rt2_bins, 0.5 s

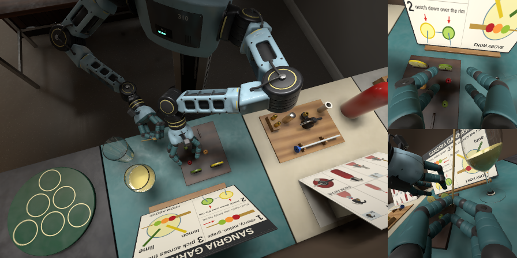R 466 59 97, 57 81 -14, 71 -57 -42, 0, tips 19 -5 129, 19 7 130, -19 2 128, -19 -8 129. L 501 193 121, 50 43 -75, 67 -74 3, 50, tips 19 33 131, 19 -33 131, -19 -33 131, -19 33 131. Camera 620 229 795, -32 -7 -95, -34 94 5

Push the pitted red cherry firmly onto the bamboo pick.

0 136 115 123 72 92 160 255 128 128 128 128 127 127 128 128 128 128 128 128 131 134 109 131 128 123 140 128 128 128 128 128 128 128 128 128 128 128 128
